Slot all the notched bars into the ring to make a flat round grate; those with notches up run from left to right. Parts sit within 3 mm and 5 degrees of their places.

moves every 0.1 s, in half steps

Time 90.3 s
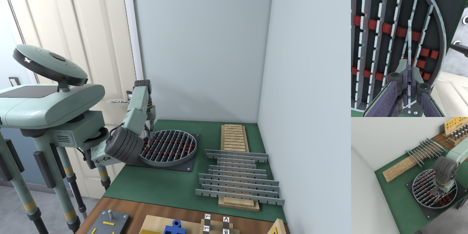C525 R460624469501600500400501505003e456585382

R453508513502534501500e508498509
R471510510502524501500e515508507
R488508505502514501500e515512504
hold
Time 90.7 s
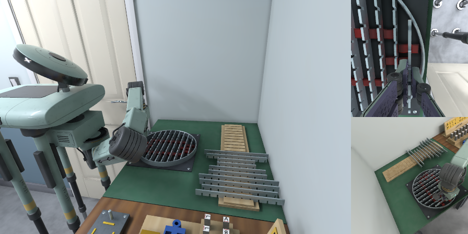C525 R453626471500600500403500524003e459585383

hold
hold
R498508499
R498518496
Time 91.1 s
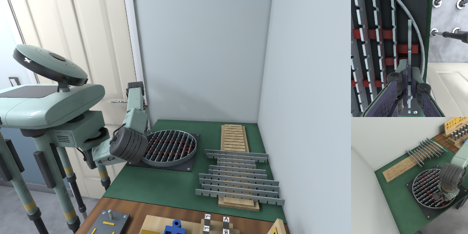C525 R453627471500600500403500524003e459586383

R500524497
R500524500
R500524500
R500524500
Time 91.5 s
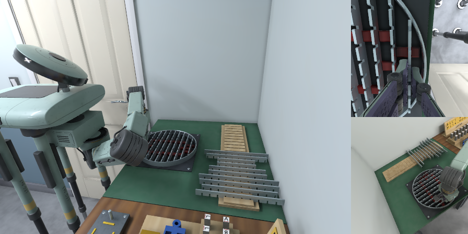C525 R453632471500600500403500525003e459588382

R500520500
R500516500500500500510
R500508500499500502506
hold
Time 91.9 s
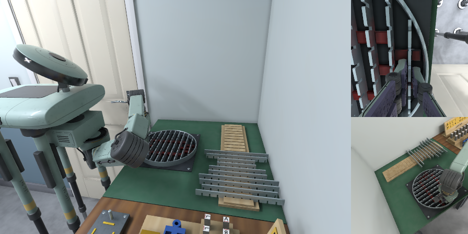C525 R453635471500600500403500524010e460589382

hold
hold
hold
R500478500500496500500
R504458498500488500500
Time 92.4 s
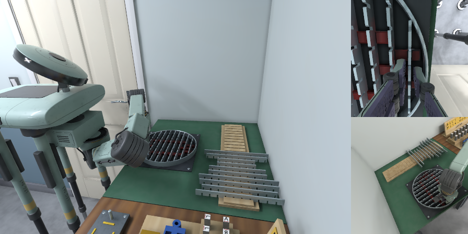C525 R453634471500600500403500523012e460588382

R528450492500474500500
R554454483500460500503
R584470471502452501503e524548494
R602490466500450500500e504534483
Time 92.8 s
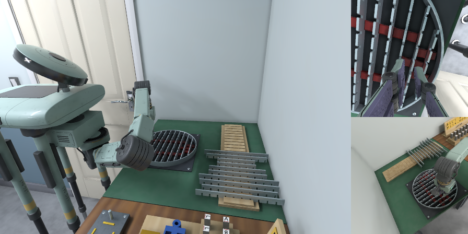C525 R464624467499600501400499497015e464594382

R609500464498452499500e487510481
R613502462498452499500e480496483
R612502461498452499500e481486489
R612502461500452497500e493492496
